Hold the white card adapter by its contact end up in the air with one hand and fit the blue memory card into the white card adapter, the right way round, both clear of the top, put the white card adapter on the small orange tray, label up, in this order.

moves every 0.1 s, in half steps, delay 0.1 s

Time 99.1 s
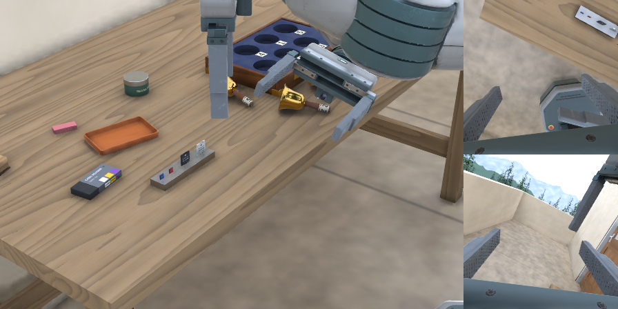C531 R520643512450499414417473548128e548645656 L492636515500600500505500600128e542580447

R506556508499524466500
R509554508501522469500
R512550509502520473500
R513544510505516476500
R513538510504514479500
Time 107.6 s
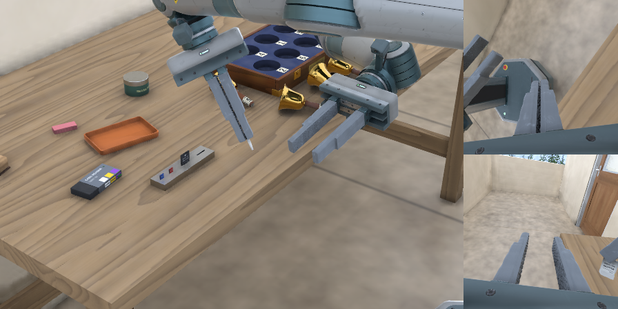C531 R524662515434522429427500568038e551658645 L503666532544585471410542486002e528588490

L540462434502460476500e511488431
L541462436502460476500
L540462437502460476500
L540460437502462476500
L537462439502462476500
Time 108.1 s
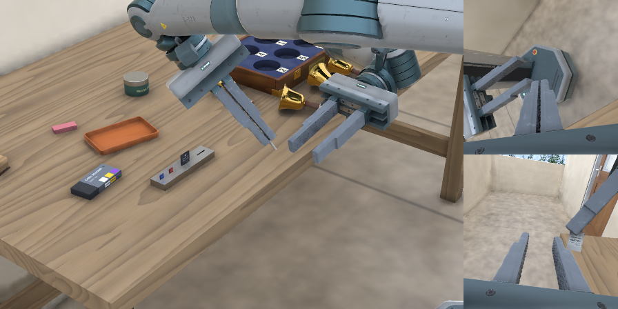C531 R524662515434522429427500568038e551658645 L511658518565575489428557462002e531584472

L536466445501464479500
L535482463501470482500
L535500483500480487500
L534520504
L530532520500496497500
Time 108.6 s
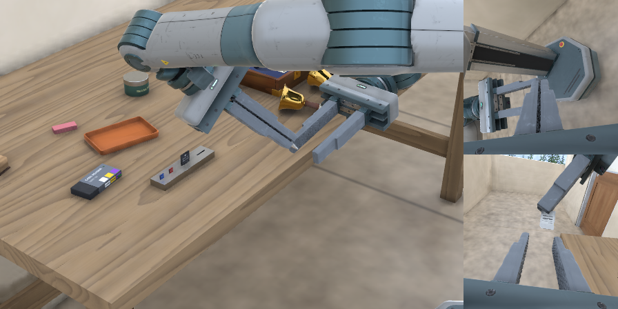C531 R524662515434522429427500568038e551658645 L519653507576564508449567447002e536586456

L527534525
L521528524e494512509
L514516515
hold
L504500502
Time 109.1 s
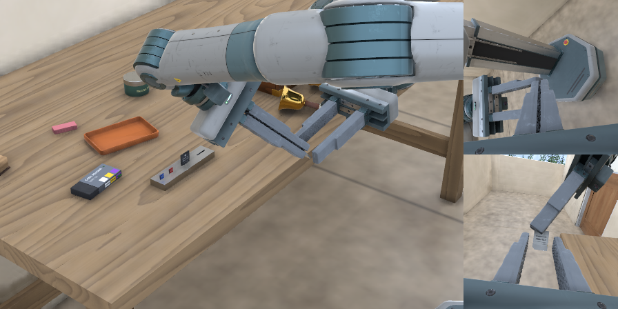C531 R524662515434522429427500568038e551658645 L524660511577563509450568446002e535589455

hold
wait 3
L505496504
hold
hold
hold
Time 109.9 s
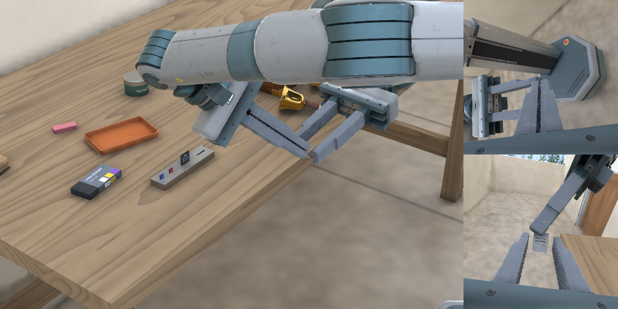C531 R524662515434522429427500568038e551658645 L524660512577563509450568446002e536588455

hold
R504498502498500501500
R508496504497500502494
hold
hold
hold
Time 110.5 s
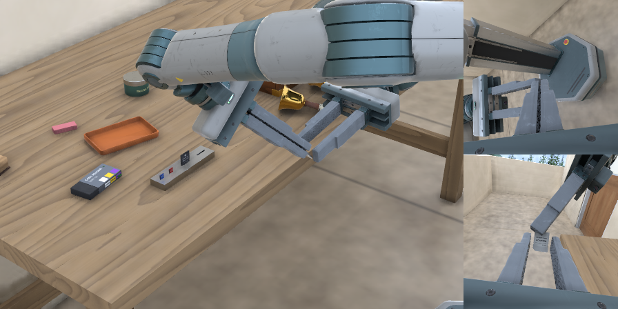C531 R524662515433521428427500568032e552659645 L524660512577563509450568446002e536588455

R501498502500500500468
hold
hold
hold
L501498502500500500518
hold
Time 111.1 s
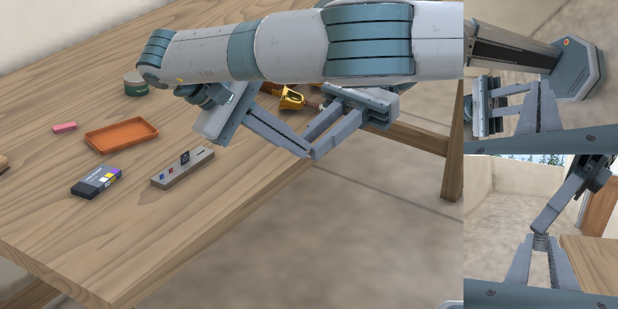C531 R524662516433521428427500568023e552659646 L524660512577563509450568446007e536588455

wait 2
L503496500
L497486492
L486474485498500501500
L477466483498504504500
L469468486498508507500
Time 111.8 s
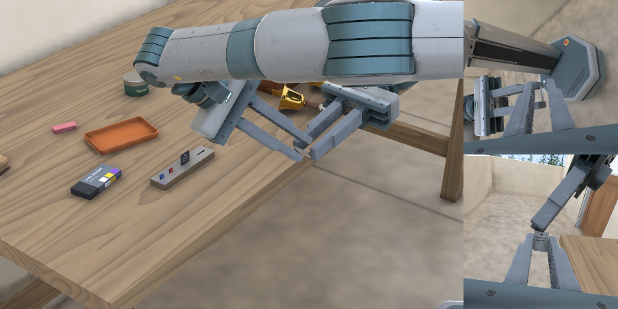C531 R524662515433521428427500568023e552659646 L523658510577563509450568446020e536588455

L461484502497520512500
L453504518496528518500
L450520533497536520500
L448528540497538522500
L449530542498540524500
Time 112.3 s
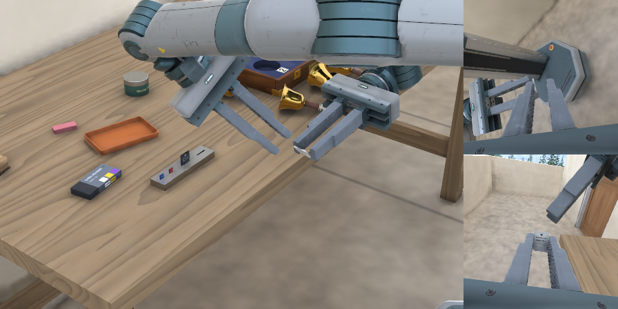C531 R524662515433521428427500568023e552659645 L514656511571570497437562454020e533586465

L449528539498540524500e481500587
L449528539498540524500e484498588
L448528540498540524500
L446528541498540524500
L444528543498538524500
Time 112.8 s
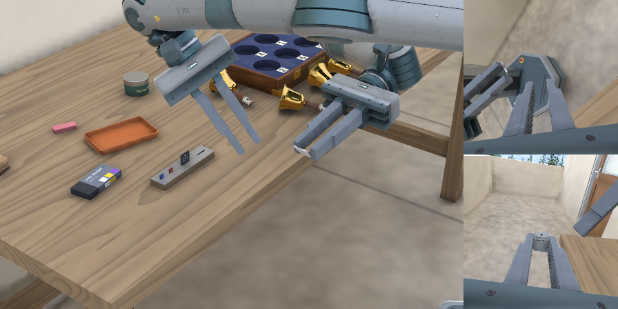C531 R524662516433521428427500568023e552659645 L502663520554581477416549475020e529585483

L444528543498538524500
L444528543498538524500
L444526543498540524500
L444526543498540524500
L444526543498540524500
